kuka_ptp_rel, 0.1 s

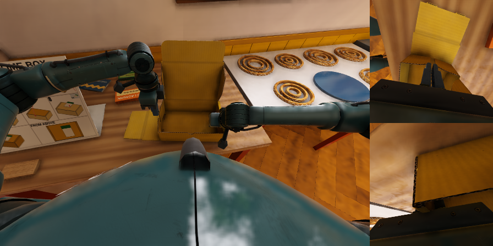R joints 72 41 -100 120 -144 76 -91, 439 -123 22, 50 2 -86, -3 100 1, 13. L joints 77 38 -82 107 81 -92 -18, 427 132 98, 0 -1 -100, 100 7 0, 4. Torso joints 371. Base. Head 3 55. Camera 98 4 489, 58 3 -81, 5 -100 0

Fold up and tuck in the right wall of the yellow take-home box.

R: PTP_REL {A1 0.51, A2 0.30, A3 0.31, A4 0.63, A5 0.62, A6 0.40, A7 -0.19}
R: GRIP(0.1)
L: PTP_REL {A1 -0.65, A2 3.12, A3 0.52, A4 2.04, A5 -0.88, A6 0.25, A7 5.88}
L: GRIP(0.0)
